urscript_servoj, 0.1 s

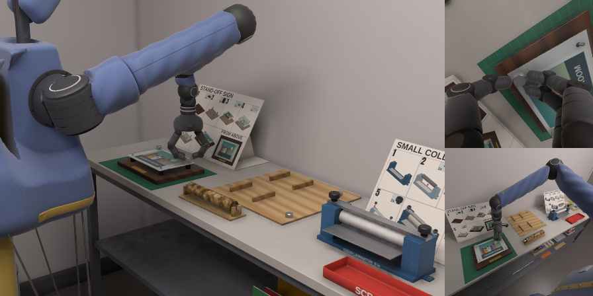R joints 111 8 -119 101 -62 16 39, 717 88 61, 0 -1 -100, -79 62 0, 24, tips 0 -24 159, 15 22 160, -15 22 160. Torso joints 694. Camera -678 -1639 766, 64 71 -29, 74 -67 1
servoj([1.9425, 0.1460, -2.0719, 1.7558, -1.0784, 0.2814, 0.6799])
rq_move(215)
set_thumb([0.000, -0.024, 0.159])
set_index([0.015, 0.022, 0.160])
set_middle([-0.015, 0.022, 0.160])
set_torso([0.694])

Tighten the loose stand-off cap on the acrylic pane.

servoj([1.9823, 0.1248, -2.1264, 1.7614, -1.0152, 0.3077, 0.2569])
set_index([0.015, 0.023, 0.160])
